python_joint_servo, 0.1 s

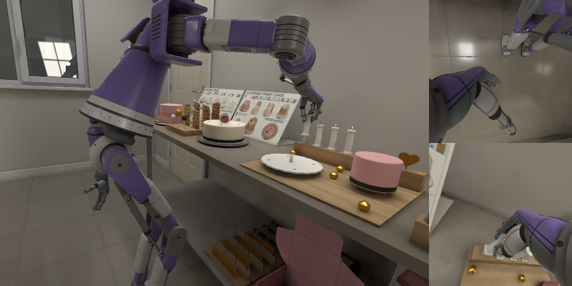R joints 108 61 -96 98 52 -63 67, 575 -322 969, 0 0 -100, 95 -32 0, 13, tips 15 32 125, 24 59 126, 6 62 125, -10 41 61. L joints -20 17 -2 50 65 -43 -15, -191 225 534, -69 -61 -40, -40 -14 90, 96, tips 15 12 123, 21 -106 124, 4 -106 125, -13 -107 122. Torso joints 462. Base. Camera -303 -889 1079, 56 79 -24, 82 -57 6
right.servo_j([1.888, 1.070, -1.680, 1.719, 0.914, -1.094, 1.178])
right.gripper.move(0.013)
right.move_thumb(0.015, 0.032, 0.125)
right.move_index(0.024, 0.059, 0.126)
right.move_middle(0.006, 0.062, 0.125)
right.move_ring(-0.010, 0.041, 0.061)
left.servo_j([-0.345, 0.304, -0.041, 0.871, 1.137, -0.748, -0.262])
left.gripper.move(0.096)
left.move_thumb(0.015, 0.012, 0.123)
left.move_index(0.021, -0.106, 0.124)
left.move_middle(0.004, -0.106, 0.125)
left.move_ring(-0.013, -0.107, 0.122)
torso.move(0.462)
base.move(0.000, 0.000, 0.000)

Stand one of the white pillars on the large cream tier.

right.servo_j([1.952, 1.083, -1.631, 1.739, 0.986, -1.179, 1.117])
right.gripper.move(0.000)
right.move_thumb(0.016, 0.041, 0.122)
right.move_index(0.023, 0.055, 0.124)
right.move_middle(0.006, 0.058, 0.123)
right.move_ring(-0.010, 0.042, 0.059)
